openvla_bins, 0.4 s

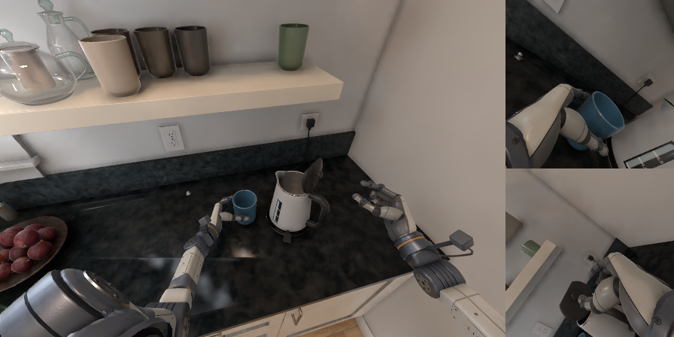R 288 59 537, -76 -48 43, 65 -53 55, 26, tips 15 18 124, 15 75 125, 6 44 74, -10 40 66, -22 39 59. L -48 148 782, 87 -13 48, 46 59 -67, 96, tips 15 12 123, 21 -104 125, 4 -106 126, -13 -107 122, -28 -105 102. Camera 707, 0 -75 -66

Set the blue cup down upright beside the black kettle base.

128 128 128 128 128 128 70 128 128 128 128 128 128 128 128 128 128 128 128 128 128 128 85 125 97 128 128 128 255 128 128 128 128 128 128 128 128 128 128 128 128 128 128 128
